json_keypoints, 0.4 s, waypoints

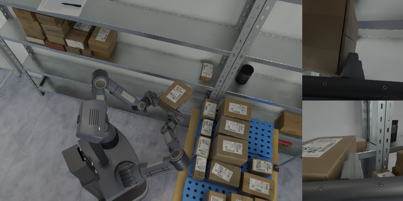R 601 31 1131, 88 48 4, 48 -88 1, 0. L 522 173 1137, 93 16 -35, -19 98 -6, 0. Base. Camera -11 -506 2583, 27 41 -87, 86 -51 2
{"right": {"points": [496.3, -26.8, 1126.8, 596.6, 39.7, 1131.4, 606.2, 22.2, 1131.6]}, "left": {"points": [410.6, 153.9, 1178.7, 519.7, 182.7, 1136.7, 523.5, 163.0, 1137.9]}, "base": [0.0, 0.0, 0.000]}

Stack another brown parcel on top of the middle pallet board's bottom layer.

{"right": {"points": [488.1, -13.9, 1129.5, 585.2, 57.0, 1135.4, 595.8, 39.6, 1135.5]}, "left": {"points": [414.2, 144.6, 1180.1, 524.8, 168.6, 1139.0, 527.8, 148.9, 1140.4]}, "base": [2.6, -3.9, -0.012]}
